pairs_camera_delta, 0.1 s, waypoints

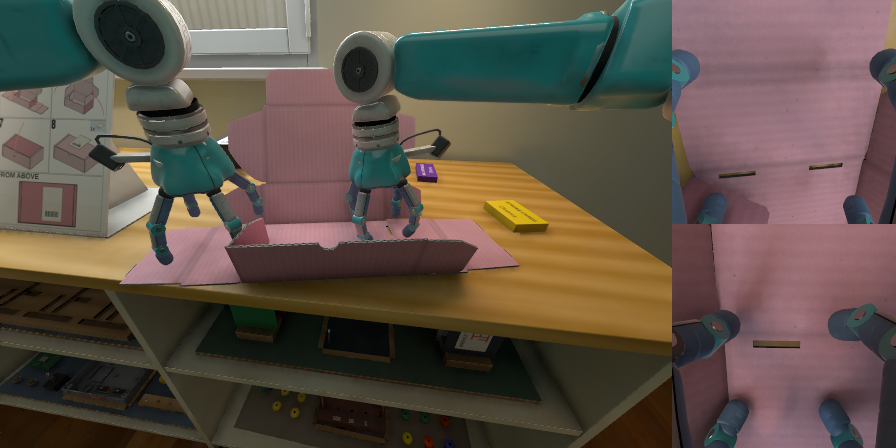R 75 -2 398, 16 83 53, -64 50 -59, 69, tips 0 -41 123, 41 0 123, 0 41 123, -42 0 123. L -164 7 343, -1 78 63, -75 -42 51, 118, tips 0 67 123, 66 0 124, 0 -65 124, -67 0 123. Base. Head 0 31. Camera 224, 0 -86 -51

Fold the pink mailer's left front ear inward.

R: position x=+3 y=+13 z=+5 rotation rx=-0.7 ry=+1.5 rz=-1.1 grip=+8 thumb thumb_x=+0 thumb_y=+0 thumb_z=+0 index index_x=+1 index_y=+0 index_z=+0 middle middle_x=+0 middle_y=+8 middle_z=+2 ring ring_x=+2 ring_y=+0 ring_z=+1 | L: position x=-69 y=-2 z=+6 rotation rx=-2.7 ry=+0.0 rz=-0.4 grip=+3 thumb thumb_x=+0 thumb_y=-1 thumb_z=-1 index index_x=+0 index_y=+0 index_z=+0 middle middle_x=+0 middle_y=-3 middle_z=-1 ring ring_x=+0 ring_y=+0 ring_z=+0 | base forward=+0 left=+0 turn_left=+0.1 | head pan=+0.1 tilt=-0.1
